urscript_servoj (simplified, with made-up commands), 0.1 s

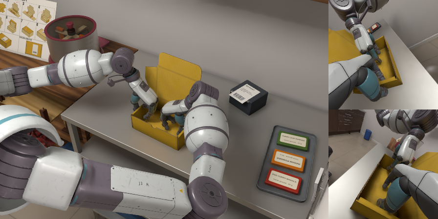R joints 73 41 -55 89 92 -73 -59, 707 -146 23, 0 1 -100, -5 100 1, 22, tips 22 29 153, 22 89 154, 9 55 93. L joints 73 28 -56 97 65 -77 -20, 689 -2 37, -3 15 -99, -28 95 16, 9, tips 18 -36 153, 25 -71 153, 9 -60 80. Torso joints 473. Base. Camera -144 -808 1085, 58 48 -66, 63 -78 -2
right: servoj([1.2824, 0.7189, -0.9641, 1.5459, 1.6113, -1.2823, -1.0326])
right: rq_move(207)
right: set_thumb([0.022, 0.029, 0.153])
right: set_index([0.022, 0.089, 0.154])
right: set_middle([0.009, 0.055, 0.093])
left: servoj([1.2797, 0.4929, -0.9840, 1.6896, 1.1307, -1.3429, -0.3524])
left: rq_move(236)
left: set_thumb([0.018, -0.036, 0.153])
left: set_index([0.025, -0.071, 0.153])
left: set_middle([0.009, -0.060, 0.080])
set_torso([0.473])
set_base([0.000, 0.000, 0.0000])

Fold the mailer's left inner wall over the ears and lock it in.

right: servoj([1.2579, 0.7151, -0.9596, 1.5193, 1.6270, -1.2644, -1.0718])
right: rq_move(196)
right: set_thumb([0.024, 0.022, 0.154])
right: set_index([0.022, 0.087, 0.154])
left: servoj([1.2984, 0.4892, -0.9869, 1.6758, 1.1386, -1.3750, -0.3430])
left: rq_move(238)
left: set_thumb([0.018, -0.035, 0.153])
left: set_index([0.025, -0.069, 0.152])
left: set_middle([0.009, -0.059, 0.080])
set_torso([0.472])
